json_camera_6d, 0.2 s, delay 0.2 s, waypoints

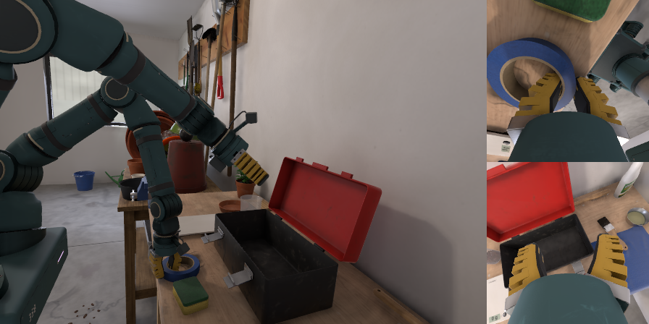R 34 27 629, 72 66 23, 13 19 -97, 71. L -225 315 777, -6 98 19, -79 7 -61, 14. Camera 486, 6 -98 -19
{"right": {"position": [0.034, 0.027, 0.629], "rotation": [0.682, -0.730, -0.052, 0.132, 0.194, -0.972], "gripper": 0.071}, "left": {"position": [-0.225, 0.315, 0.777], "rotation": [0.611, 0.185, -0.770, -0.789, 0.066, -0.610], "gripper": 0.014}}

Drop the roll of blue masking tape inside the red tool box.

{"right": {"position": [0.035, 0.027, 0.629], "rotation": [0.680, -0.732, -0.051, 0.133, 0.191, -0.973], "gripper": 0.071}, "left": {"position": [-0.224, 0.297, 0.774], "rotation": [0.611, 0.189, -0.769, -0.789, 0.070, -0.610], "gripper": 0.006}}
